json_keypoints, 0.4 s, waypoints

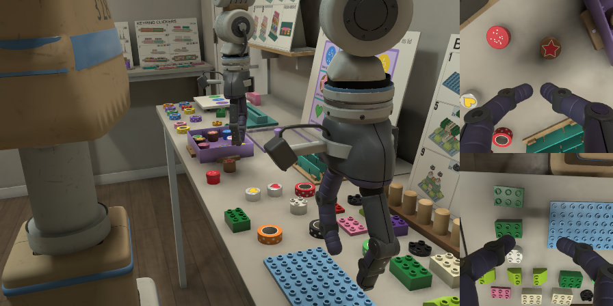R 312 -331 117, 0 0 -100, 0 100 0, 43, tips 0 -30 146, 0 29 146. L 350 194 89, 1 0 -100, 50 87 1, 7, tips 0 12 146, 0 -11 146. Base. Camera 111 -656 363, 23 91 -33, 96 -26 -5
{"right": {"points": [312.1, -331.1, 237.4, 312.2, -362.4, 117.3, 312.2, -299.6, 117.4], "thumb": [0.0, -30.4, 146.3], "index": [0.0, 29.1, 146.3]}, "left": {"points": [349.6, 193.6, 208.7, 357.1, 205.7, 88.8, 343.7, 182.4, 88.6], "thumb": [0.0, 12.3, 145.5], "index": [0.0, -11.2, 146.4]}, "base": [0.0, 0.0, 0.000]}

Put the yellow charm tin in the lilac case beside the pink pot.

{"right": {"points": [312.0, -331.6, 237.3, 312.3, -362.9, 117.3, 312.3, -299.7, 117.4], "thumb": [0.0, -29.7, 145.5], "index": [0.0, 29.4, 146.4]}, "left": {"points": [335.9, 66.1, 209.1, 344.8, 76.4, 89.1, 327.4, 55.7, 89.1], "index": [0.0, -11.5, 146.5]}}
